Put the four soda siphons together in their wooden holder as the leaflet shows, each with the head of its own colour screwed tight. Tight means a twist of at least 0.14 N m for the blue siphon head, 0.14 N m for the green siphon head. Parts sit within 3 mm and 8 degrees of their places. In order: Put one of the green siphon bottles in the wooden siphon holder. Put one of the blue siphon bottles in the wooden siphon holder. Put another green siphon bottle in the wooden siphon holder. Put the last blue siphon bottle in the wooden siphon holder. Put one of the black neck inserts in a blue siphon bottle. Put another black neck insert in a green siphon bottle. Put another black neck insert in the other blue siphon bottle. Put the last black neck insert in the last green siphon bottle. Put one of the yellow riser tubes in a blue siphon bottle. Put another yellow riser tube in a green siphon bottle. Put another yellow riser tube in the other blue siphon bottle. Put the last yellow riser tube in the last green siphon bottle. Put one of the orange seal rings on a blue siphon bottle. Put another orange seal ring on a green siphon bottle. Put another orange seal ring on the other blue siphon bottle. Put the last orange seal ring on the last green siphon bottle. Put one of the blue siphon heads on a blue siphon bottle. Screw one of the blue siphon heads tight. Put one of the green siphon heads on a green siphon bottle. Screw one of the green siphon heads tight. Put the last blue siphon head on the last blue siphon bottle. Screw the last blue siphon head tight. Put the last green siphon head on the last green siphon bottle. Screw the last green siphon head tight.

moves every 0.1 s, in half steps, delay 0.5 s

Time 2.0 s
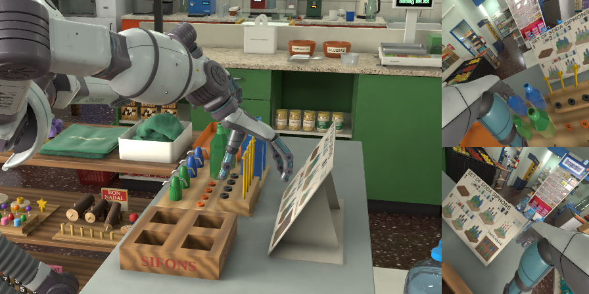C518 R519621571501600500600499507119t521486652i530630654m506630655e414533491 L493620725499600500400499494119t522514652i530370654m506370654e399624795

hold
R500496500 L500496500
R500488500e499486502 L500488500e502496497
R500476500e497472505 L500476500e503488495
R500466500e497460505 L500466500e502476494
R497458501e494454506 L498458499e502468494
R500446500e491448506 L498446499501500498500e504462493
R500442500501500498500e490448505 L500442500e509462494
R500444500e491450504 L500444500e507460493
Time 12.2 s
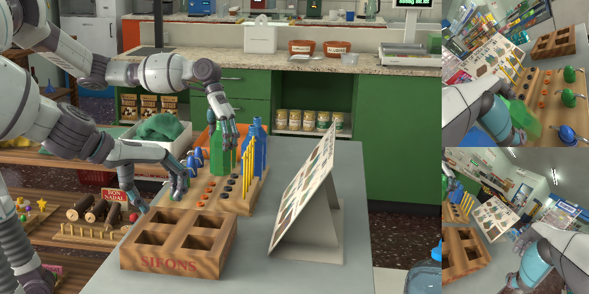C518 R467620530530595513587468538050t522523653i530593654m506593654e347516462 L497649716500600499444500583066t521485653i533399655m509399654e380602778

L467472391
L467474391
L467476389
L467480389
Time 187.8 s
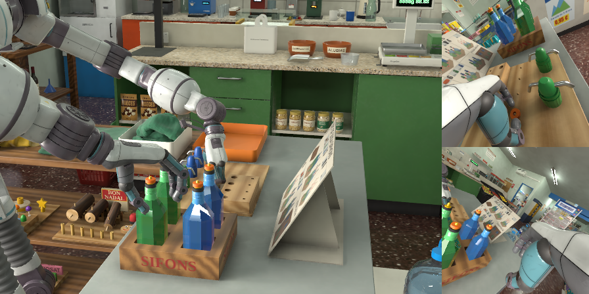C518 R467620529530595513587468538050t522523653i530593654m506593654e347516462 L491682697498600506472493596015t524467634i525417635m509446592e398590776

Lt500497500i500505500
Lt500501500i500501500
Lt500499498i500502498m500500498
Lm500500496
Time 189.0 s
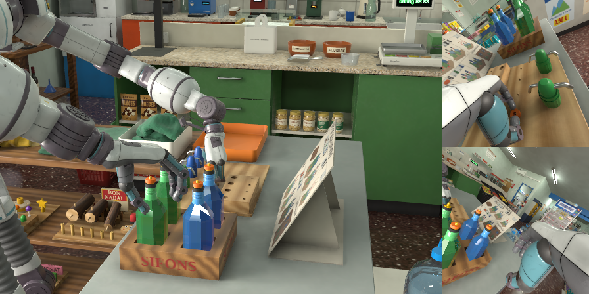C518 R467620529530595513587468538050t522523653i530593654m506593654e347516462 L491680697498600507472493596007t524463633i527425636m509446587e398590776

L476416418501500503500m500499497
L473420416
L473424416501500503500
L473428412e543484473
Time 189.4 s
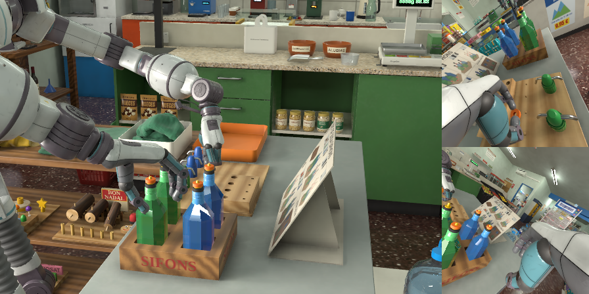C518 R467620529530595513587468538050t522523653i530593654m506593654e347516462 L487662687498600507472492596007t524463633i527425636m509446583e399583779

L472430411502500501500e548482469
L471434408502500501500e553486462
L470440405501500503500
L470444402
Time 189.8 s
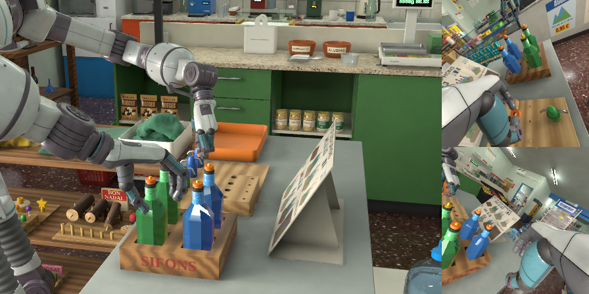C518 R467620529530595513587468538050t522523653i530593654m506593654e347516462 L482645670497600508472491596007t524463634i526425636m509445579e405580777

L468446399
L467454396
L466460393502500501500e562492426
L466470393
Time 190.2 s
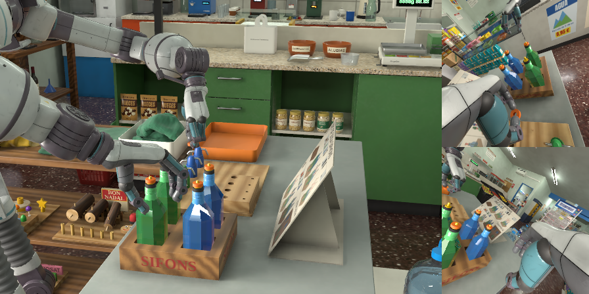C518 R467620529530595512587468538050t522523653i530593654m506593654e347516462 L476631652496599510472490595007t524463634i526425636m509445579e415577770

L468478394
L470502410501502503500
L478518431
L489526462500500500500
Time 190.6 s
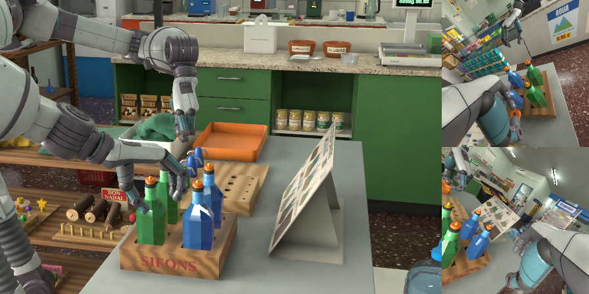C518 R467620529530595512587468538050t522523653i530593654m506593654e347516462 L469621631496599510472489595007t524463634i526425636m509445579e427576758

L494528487
hold
L499508502
hold
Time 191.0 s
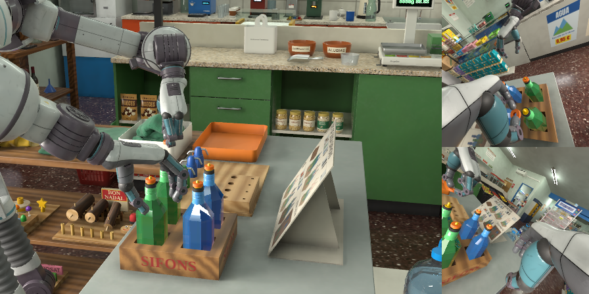C518 R467620529530595513587468538050t522523653i530593654m506593654e347516462 L463618610494599512473487595007t524463634i526425636m509445579e438577741

hold
L499510497501500503500
L499520497504500505500
L499524497
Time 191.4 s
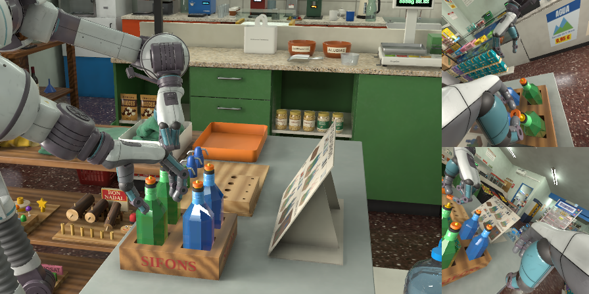C518 R467620529530595513587468538050t522523653i530593654m506593654e347516462 L462622607494599512472487595007t524463634i526425636m509445579e439580737

L501520498
L500518500
L499516502
L500516500
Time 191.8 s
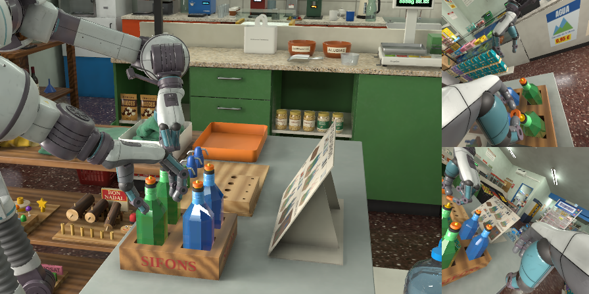C518 R467620529530595513587468538050t522523653i530593654m506593654e347516462 L462624607493599512473487595007t524463634i526425636m509445579e439580737

L500516500e499502502
L498510499
L500504500
hold
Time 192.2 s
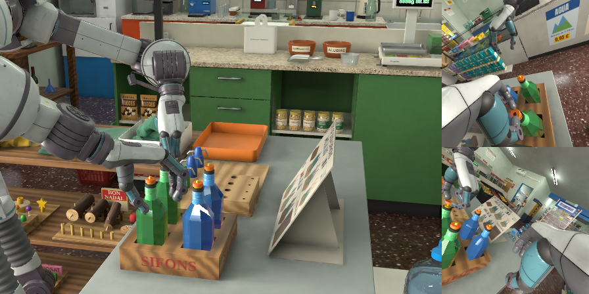C518 R467620529530595513587468538050t522523653i530593654m506593654e347516462 L462628607492599513473485595007t524463634i526425636m509445579e439582735

hold
Lt501495498i501505498
Lt500498499i500502499
Lt500501500i500499500
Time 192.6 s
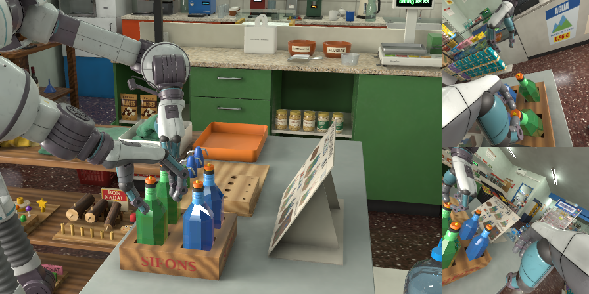C518 R467620529530595513587468538050t522523653i530593654m506593654e347516462 L462631607492599513473485595007t524463634i526425636m509445579e438583736

hold
Lt500502500i500498500
Lt500502500i500497500m500500501
Lt500504500i499494500m500501507
Lt500507501i499491500m500500507
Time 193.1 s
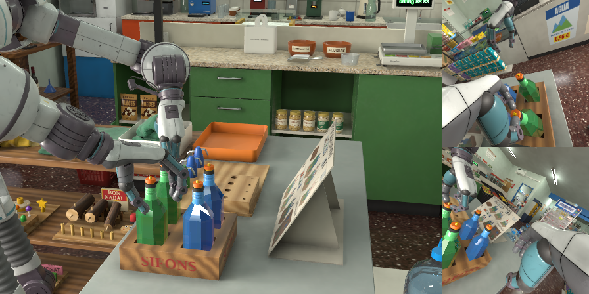C518 R467620529530595513587468538050t522523653i530593654m506593654e347516462 L462631607492599513473485595007t524463634i526425636m509445579e438583736

Lt500506500m500500508
Lt500502499m500500507
hold
Li500500499m500500503
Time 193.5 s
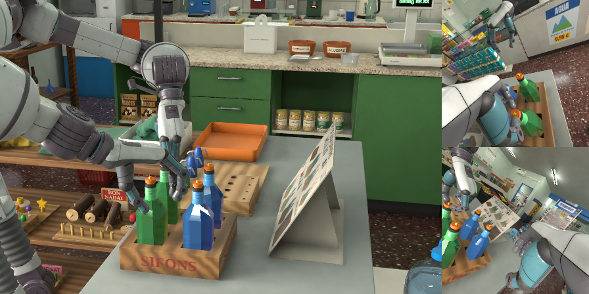C518 R467620529530595513587468538050t522523653i530593654m506593654e347516462 L462631607492599513473485595011t524465634i526422636m509445580e438583736

L500496500
L500484500
L500470500
L500458500
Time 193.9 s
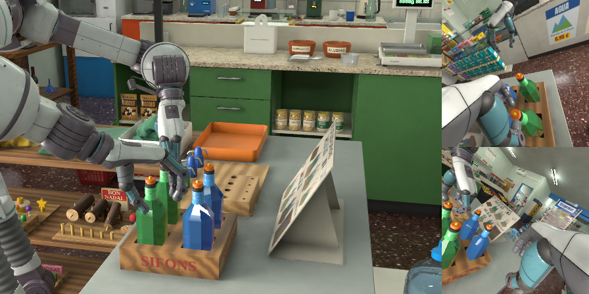C518 R467620529530595513587468538050t522523653i530593654m506593654e347516462 L462631607492599513473485595020t524470633i525414636m509446591e438583736

L498452499
L500458500
L500472500
hold
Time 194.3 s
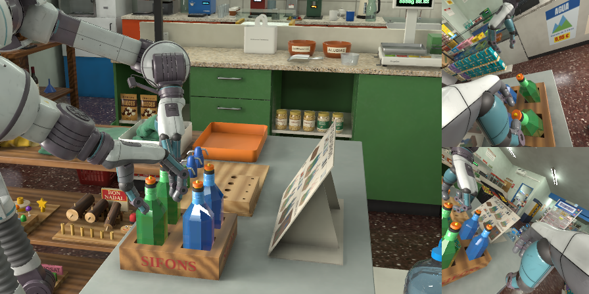C518 R467620529530595513587468538050t522523653i530593654m506593654e347516462 L462629607492599513473485595019t524470633i525414635m509445593e438583736

hold
L500500500
hold
Li500499500
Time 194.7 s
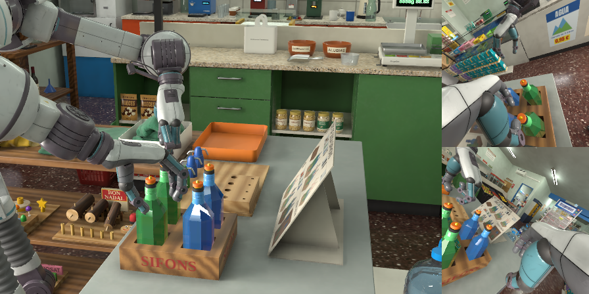C518 R467620529530595513587468538050t522523653i530593654m506593654e347516462 L462620607492599513473485595019t524470633i525414635m509445593e440578736

Lt501503505i499495507m499500505
Lt500514515i501482517m499498525
Lt501528519i503468518m498473550
Lt501534513i506467510m500433552
Lt499527504i507478501m501437532
Lt497514499i506491499m503456508
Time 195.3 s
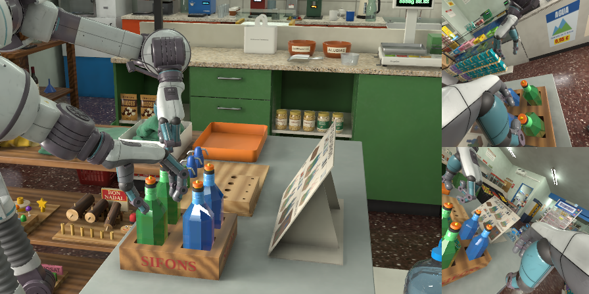C518 R467620529530595513587468538050t522523653i530593654m506593654e347516462 L461619607492599513473485595020t524470633i525414635m509446593e441578735

Lt497506498m502481499
Lt498503499
Lm500497500
hold
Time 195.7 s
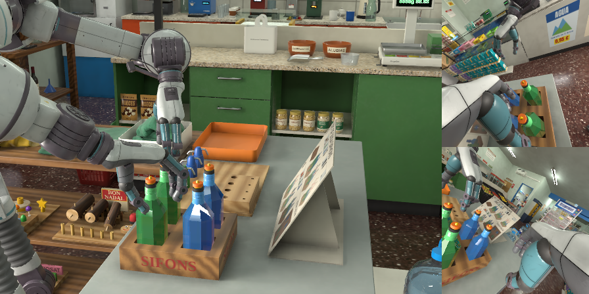C518 R467620529530595513587468538050t522523653i530593654m506593654e347516462 L461619607492599513473485595096t525504654i529375655m507399653e441578735

L501498506t500493501i500502500m500504500
L502494523t500489502i500506501m500507500
L504490545497500501500t500489501i500508500m500510500
L506484575t500490500i500509500m500510500
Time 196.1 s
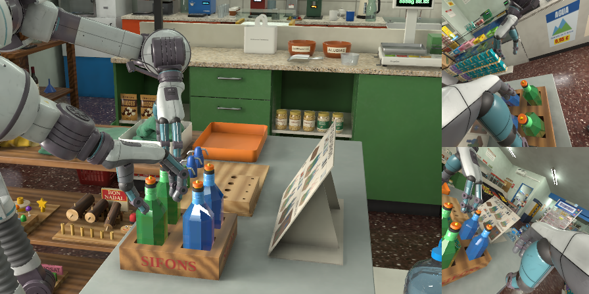C518 R467620529530595513587468538050t522523653i530593654m506593654e347516462 L461619607492599513473485595119t522514652i534371654m509370654e441578735

L509482598497498498500t500490500i500509500m500511500e454478587
L509482608t499490500i500510500m500511500
L509486612498500499500t499490500i500510500m500511500
L510492611497500501500t500489500i500511500m500510500
L510500611497500498500t500490500i500510500m500510500
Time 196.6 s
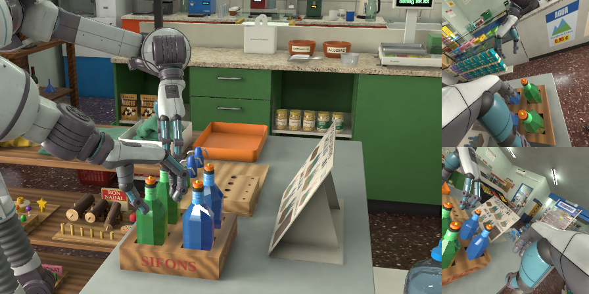C518 R467620529530595513587468538050t522523653i530593654m506593654e347516462 L462618611492599513473486595106t522503654i534377655m509377654e439577740

L510506611t500491500i500511500m500510500
L510512611498500499500t500499500i500505500m500505500e422482574
L510518611497500501500t500499500i500505500m500504500e421482568
L510524611498500499500t500501500i500501500m500501500e420484563
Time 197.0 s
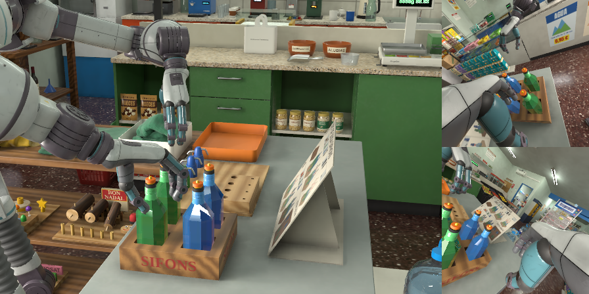C518 R467620530530595513587468538050t522523653i530593654m506593654e346516462 L464614633494599510472488595079t521491654i534390655m509391654e427573759

L509532608498500499500t501492499i500504500m500504499e422488555
L510536604497500498500t500499500i500501500m500501500e425490547
L510542604e428490542
L508546602498500499500t500502500
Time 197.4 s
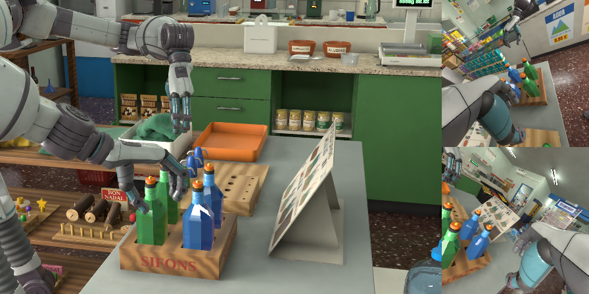C518 R467620529530595513587468538050t522523653i530593654m506593654e346516462 L466615655496600508472491596057t521481654i534403655m509403654e411570776

L509550601497500498500
L509556598
L508560595498500499500
L508566588498500499500
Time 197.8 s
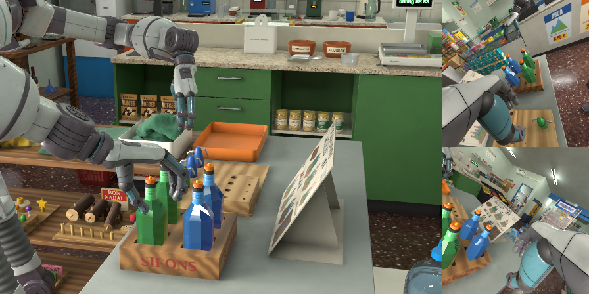C518 R467620529530595513587468538050t522523653i530593654m506593654e346516462 L468621678497600505472494596051t522477653i534406655m509406654e394568788

L507574578498500496500
L507580564e480508506
L504576543498500499500
L503566521498500499500
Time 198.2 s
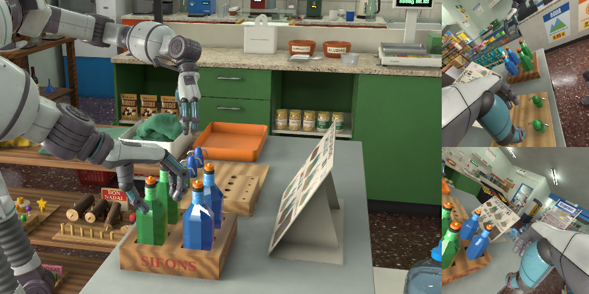C518 R467620529530595513587468538050t522523653i530593654m506593654e347516462 L470632699498600503472497596053t522479653i534405655m509405654e381566794

L500548507
L499530502
L500512500
hold
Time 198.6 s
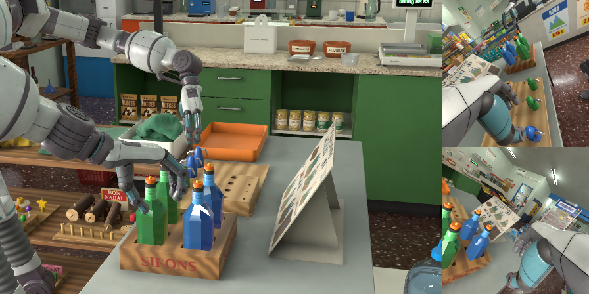C518 R467620529530595513587468538050t522523653i530593654m506593654e347516462 L471647715500600501472499596053t522479653i534405655m509405654e374568796

L500500500
hold
L500508500
L500528500
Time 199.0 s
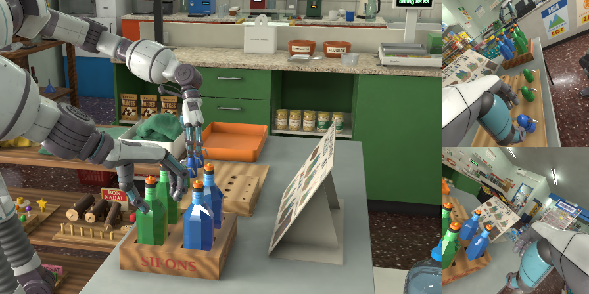C518 R467620529530595513587468538050t522523653i530593654m506593654e347516462 L472658718500600500472500596053t522479653i534405655m509405654e374571795

L498552499
L498572499
L500576500
L500560500e508520488
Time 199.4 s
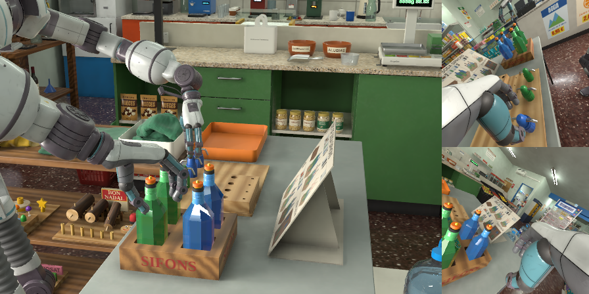C518 R467620529530595513587468538050t522523653i530593654m506593654e347516462 L472658718500600500472500596053t522479653i534405655m509405654e374572795

L500536500e507510493
L500514500
hold
hold
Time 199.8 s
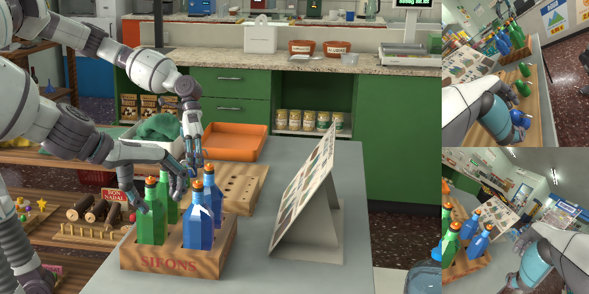C518 R467620529530595513587468538050t522523653i530593654m506593654e347516462 L471670718500600500472500596053t522479653i534405655m509405654e375576793

hold
Lt500497500i500502500m500502500
Lt500495500i500505500m500505500
Lt500495500i500505500
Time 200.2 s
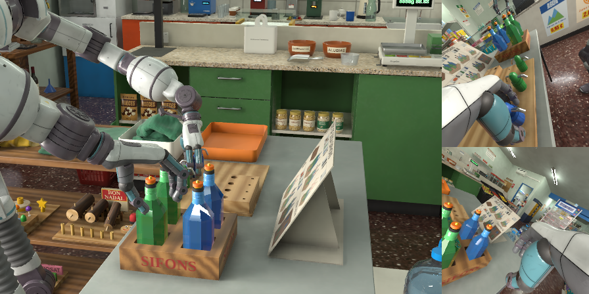C518 R467621529530595513587468538050t522523653i530593654m506593654e347516462 L471677718500600500472500596053t522479653i534405655m509405654e376579792

Lt500496500i500505500m500505500
Lt500496500i500505500m500505500
Lt500496500i500505500m500505500
Lt500496500i500505500m500505500
Lt499500500i500505500m500505500
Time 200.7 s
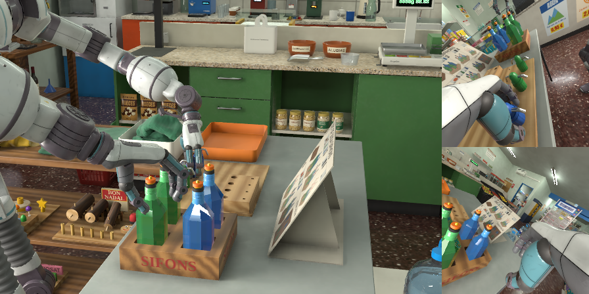C518 R467620529530595513587468538050t522523653i530593654m506593654e347516462 L471676718500600500472500596049t522477653i534408655m509408654e376579792

Li500502500m501500500
Lt500490498i499504499m500503499
Lt502475494i499509497m499509496
Lt504464488i498515495m499516493
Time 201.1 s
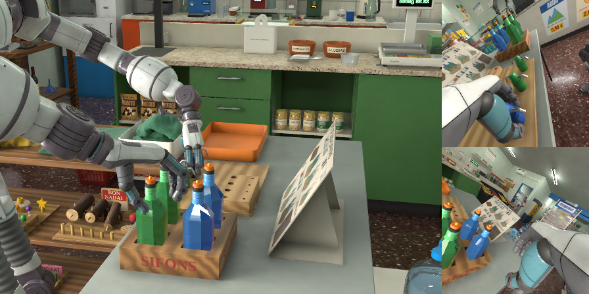C518 R467620529530595513587468538050t522523653i530593654m506593654e347516462 L471676718500600500472500596037t522472653i534414655m509414654e376579792

L500496500t503469490m499515494
L500478500t502477494i498511497m499511496
L500456496
L502428482500498500500
